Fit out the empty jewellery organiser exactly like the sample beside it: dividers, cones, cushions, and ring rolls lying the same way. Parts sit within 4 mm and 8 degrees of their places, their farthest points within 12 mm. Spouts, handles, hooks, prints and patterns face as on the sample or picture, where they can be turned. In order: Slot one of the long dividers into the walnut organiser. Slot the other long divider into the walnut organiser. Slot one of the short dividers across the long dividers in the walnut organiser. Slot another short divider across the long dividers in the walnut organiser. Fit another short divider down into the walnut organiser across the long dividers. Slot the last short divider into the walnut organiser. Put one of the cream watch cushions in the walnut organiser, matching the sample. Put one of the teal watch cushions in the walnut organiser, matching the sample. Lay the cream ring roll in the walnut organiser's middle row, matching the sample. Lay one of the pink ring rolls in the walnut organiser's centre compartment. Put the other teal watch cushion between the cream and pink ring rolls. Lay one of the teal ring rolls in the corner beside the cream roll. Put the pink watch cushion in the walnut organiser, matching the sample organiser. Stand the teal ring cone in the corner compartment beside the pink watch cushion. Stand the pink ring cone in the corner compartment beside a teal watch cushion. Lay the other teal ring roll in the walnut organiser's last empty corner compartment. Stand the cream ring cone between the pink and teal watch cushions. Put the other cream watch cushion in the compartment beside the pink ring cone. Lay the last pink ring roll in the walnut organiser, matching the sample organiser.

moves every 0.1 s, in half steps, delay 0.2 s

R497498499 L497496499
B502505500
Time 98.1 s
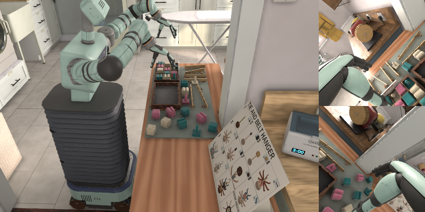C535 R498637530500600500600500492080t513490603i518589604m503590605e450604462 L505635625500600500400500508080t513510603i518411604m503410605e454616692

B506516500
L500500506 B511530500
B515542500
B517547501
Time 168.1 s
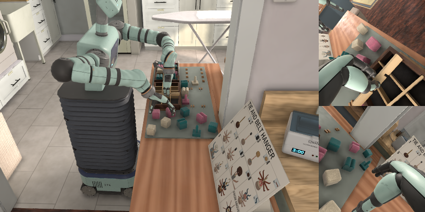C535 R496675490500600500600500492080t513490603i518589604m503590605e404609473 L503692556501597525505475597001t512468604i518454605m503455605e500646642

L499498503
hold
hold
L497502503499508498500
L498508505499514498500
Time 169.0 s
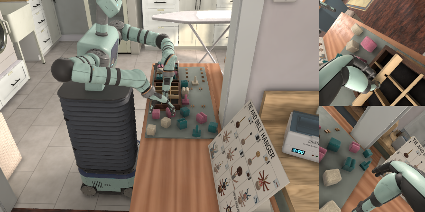C535 R496675490500600500600500492080t513490603i518589604m503590605e404609473 L503695556503597526511474596001t512468604i518454605m503455605e499648639

L498500501489500500500
L499500509477500500500
L500500513470500500500
L499502515471500502500
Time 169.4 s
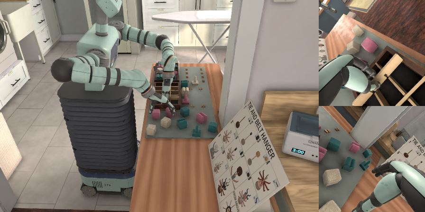C535 R496675490500600500600500492080t513490603i518589604m503590605e404609473 L503696555503598521511479597001t512468604i518454605m503455605e499649640

L498504513473500501500
L500506511477500500500
L500506506485500501500
hold
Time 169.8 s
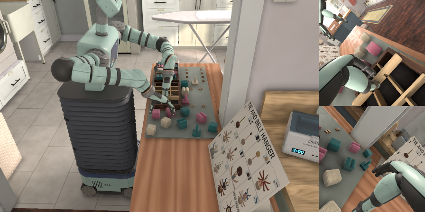C535 R496675490500600500600500492080t513490603i518589604m503590605e404609473 L503697556502600499512500599000t512467604i518454605m503454605e499658651

hold
L499500503t501491497i499507498m501505498
L499504503t502482493i499513495m501508496
L499510503t504472486i498519490m501512494
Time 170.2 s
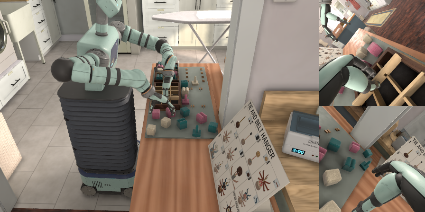C535 R496675490500600500600500492080t513490603i518589604m503590605e404610473 L503697556502600495512505599000t512467604i518454605m503455605e499661654

L499514503t504470484i498520489
L499516503
L499520503m498511494
L497520503
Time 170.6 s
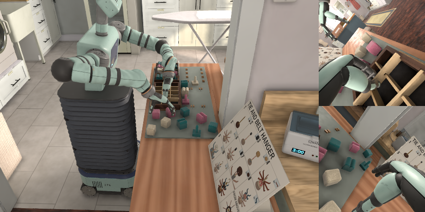C535 R496675490500600500600500492080t513490603i518589604m503590605e404610473 L503699556502600495512505599000t513467604i518455605m507456605e498662654

L497518503
hold
L499510503
hold
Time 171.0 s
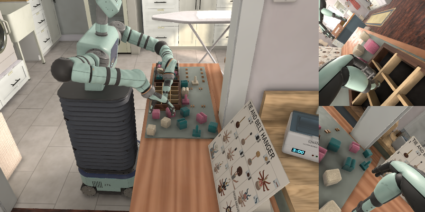C535 R496675490500600500600500492080t513490603i518589604m503590605e404609473 L503702556502600495512505599000t514466604i518455605m507456605e497664654

hold
L499504503t501484494i499510496m497507497
L499498503499500498500t500501500i500501500m500501500
L499498503i500499500m501499500
Lt500501500i499499500m502499500
Lt500501499i500498499m501498499
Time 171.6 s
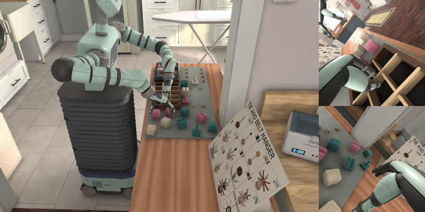C535 R496675490500600500600500492080t513490603i518589604m503590605e405610473 L503702556502600494512505599001t514468605i519454605m506455606e497664654

Lt500503500i500497500m501497500
Lt499507500i500492500m500493500
L498496501m497494500
L498486501t499504500i499495500
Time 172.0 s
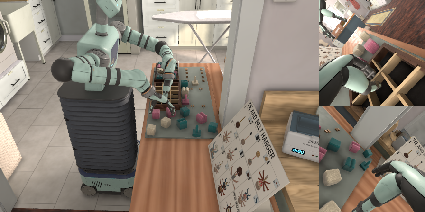C535 R496675490500600500600500492080t513490603i518589604m503590605e404610473 L503702556502600495512505599005t514470604i519452605m508452605e497664654

L497474503i499499500m497498500
L498454505500502500500m498499500
L496440512t500503500i500498500m499497500
L489446540501504502500t500508500i500492500m499491500
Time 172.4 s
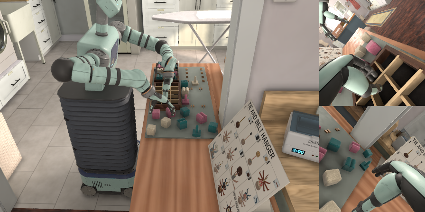C535 R496675490500600500600500492080t513490603i518589604m503590605e404609473 L503698556502600495512505599016t513475604i518446605m505447605e498663654

L482460570503506501500t500513500i500486500m499486500
L478480586503506501500t500514500i500486500m500486500
L476496593503506501500i500490500
L477504591504506501500
